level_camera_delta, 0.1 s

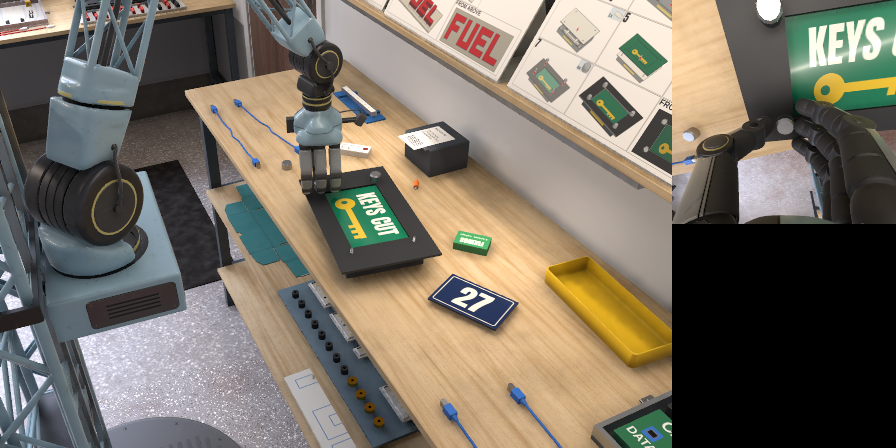R -50 791 1302, 0 100 1, 10 1 -99, 26, tips 0 -25 176, 30 23 178, 0 24 179, -30 23 178. Camera 869, -1 57 82, 100 2 0

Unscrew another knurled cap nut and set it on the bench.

R501500501500520500496t500504500i500496500m500499500r500495500
